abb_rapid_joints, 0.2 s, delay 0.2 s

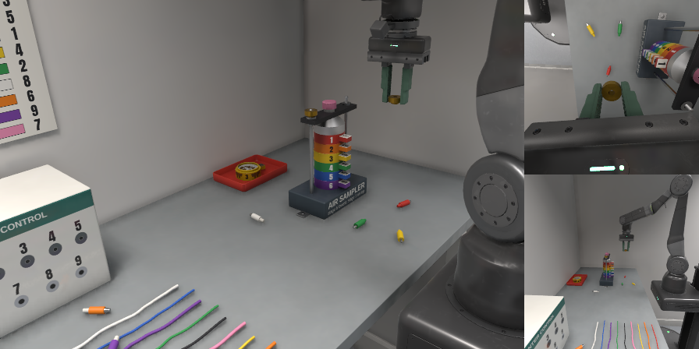R joints 24 13 96 0 70 -122, 373 -212 1080, 0 0 -100, 99 14 0, 27. Torso joints 459. Base. Camera -73 635 1323, 65 -65 -40, -72 -69 -5
MoveAbsJ [24.1,13.1,96.2,-0.1,70.5,-122.1], vmax, fine, tool0;
g_MoveTo 26.8;
Set_torso [458.9];
Set_base [0.0,0.0,0.0];

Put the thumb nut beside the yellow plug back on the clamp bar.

MoveAbsJ [22.7,26.1,77.0,-0.1,77.2,-154.8], vmax, fine, tool0;
g_MoveTo 0.3;
Set_base [-0.2,0.0,0.0];
